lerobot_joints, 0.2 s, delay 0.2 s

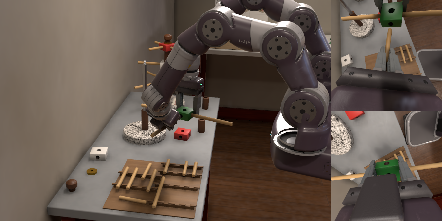R joints -12 31 21 89 0 40 107, 479 -101 187, 0 0 -100, -100 10 0, 57. L joints 2 26 42 81 71 50 17, 493 41 189, 14 -72 -68, -95 10 -31, 11. Torso joints 729. Base. Camera -26 1217 763, 38 -84 -38, -91 -41 1
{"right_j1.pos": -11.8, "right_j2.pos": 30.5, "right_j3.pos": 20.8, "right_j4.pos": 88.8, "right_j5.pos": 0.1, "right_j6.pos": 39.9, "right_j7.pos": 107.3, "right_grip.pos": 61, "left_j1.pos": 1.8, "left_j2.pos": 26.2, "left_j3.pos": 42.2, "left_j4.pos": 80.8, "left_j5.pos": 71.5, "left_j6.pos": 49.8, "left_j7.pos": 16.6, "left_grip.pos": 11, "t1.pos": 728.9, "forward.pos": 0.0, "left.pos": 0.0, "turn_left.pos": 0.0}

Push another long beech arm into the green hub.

{"right_j1.pos": -11.7, "right_j2.pos": 30.5, "right_j3.pos": 20.8, "right_j4.pos": 88.9, "right_j5.pos": 0.2, "right_j6.pos": 39.9, "right_j7.pos": 107.2, "right_grip.pos": 50, "left_j1.pos": 0.6, "left_j2.pos": 26.4, "left_j3.pos": 42.7, "left_j4.pos": 80.6, "left_j5.pos": 73.3, "left_j6.pos": 49.7, "left_j7.pos": 16.0, "left_grip.pos": 0, "t1.pos": 729.0, "forward.pos": 0.0, "left.pos": 0.0, "turn_left.pos": 0.0}
